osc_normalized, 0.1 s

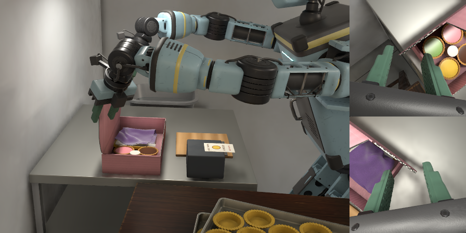R 721 -78 199, 35 34 -87, 74 -67 4, 42. L 722 324 200, 36 -35 -86, -75 -66 -4, 41. Base. Camera 509 1333 580, 2 -94 -35, -100 -3 3

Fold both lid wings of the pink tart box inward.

[0.005, 0.010, -0.001, 0.000, 0.000, 0.000, 0.23, 0.008, -0.013, -0.001, 0.000, 0.000, 0.000, 0.26, 0.000, 0.000, 0.000]
